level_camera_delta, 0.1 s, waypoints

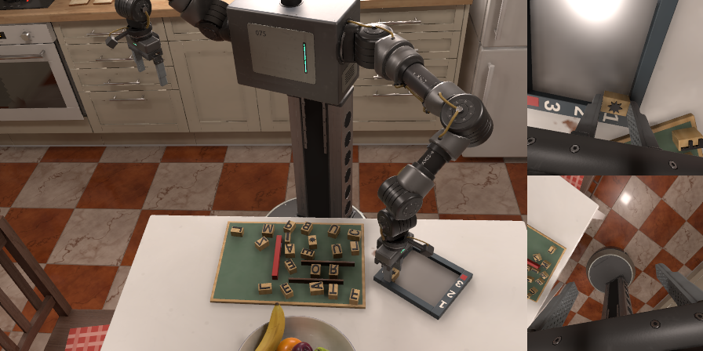R -407 807 1384, 0 100 0, -66 0 75, 110. L 227 1218 936, 0 100 0, -69 0 -72, 35. Camera 1999, -7 66 74, 99 10 0

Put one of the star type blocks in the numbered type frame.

R500501500 L500502500500500500506
